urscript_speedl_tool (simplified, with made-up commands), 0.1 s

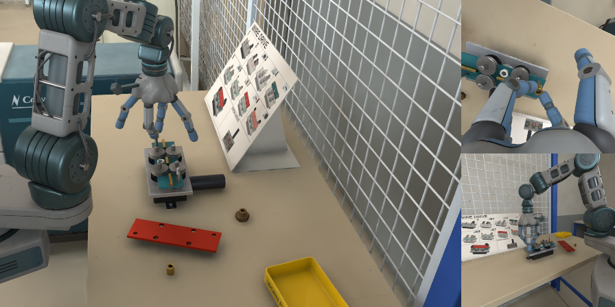R -151 659 1108, 0 100 0, 22 0 97, 10, tips 0 -14 157, 97 0 156, 0 15 157, -98 0 155. Base. Camera 773, 3 54 84, 100 -6 0

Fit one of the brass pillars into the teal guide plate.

speedl(in_tool([0.001, -0.004, 0.054, 0.00, 0.00, 0.00]), a=5)
rq_move(255)
set_thumb([0.000, 0.000, 0.000])
set_index([0.000, 0.000, 0.000])
set_middle([0.000, 0.000, 0.000])
set_ring([0.000, 0.000, 0.000])
set_base([0.000, 0.000, 0.00])
